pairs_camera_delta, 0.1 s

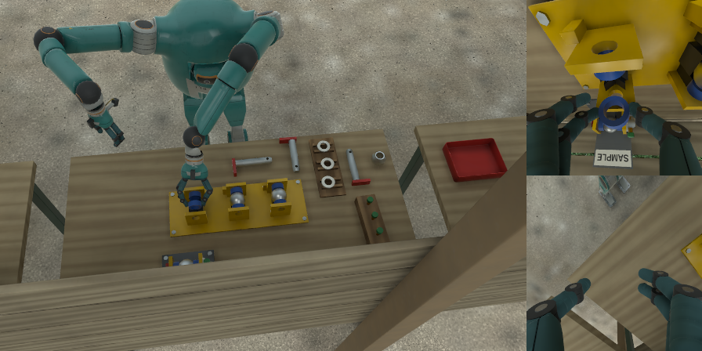R -539 -139 1622, -3 48 87, 83 49 -25, 66, tips 0 -42 146, 12 41 147, -12 41 147. L -236 88 1608, -5 90 42, 100 6 -1, 44, tips 0 28 146, 12 -41 146, -12 -27 149. Base. Camera 1558, 2 -49 -87

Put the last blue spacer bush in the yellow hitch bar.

R: position x=+0 y=+0 z=+0 grip=+1 thumb thumb_x=+0 thumb_y=+0 thumb_z=+0 index index_x=+0 index_y=+0 index_z=+0 middle middle_x=+0 middle_y=+1 middle_z=+0 | L: position x=-1 y=+11 z=+12 rotation rx=-1.8 ry=+0.6 rz=+0.2 grip=-15 thumb thumb_x=+0 thumb_y=-9 thumb_z=-2 middle middle_x=+0 middle_y=+13 middle_z=-3 | base forward=+0 left=+0 turn_left=+0.0
